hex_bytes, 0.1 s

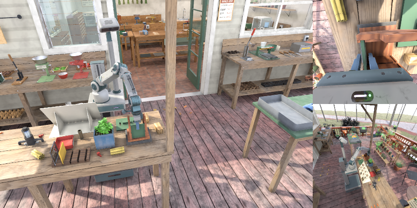R -166 887 1168, 0 100 -1, -20 1 98, 22. Base. Camera 1034, -1 51 86, 100 3 0

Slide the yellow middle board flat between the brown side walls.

7FE7FF7B7800800800CBE800800800
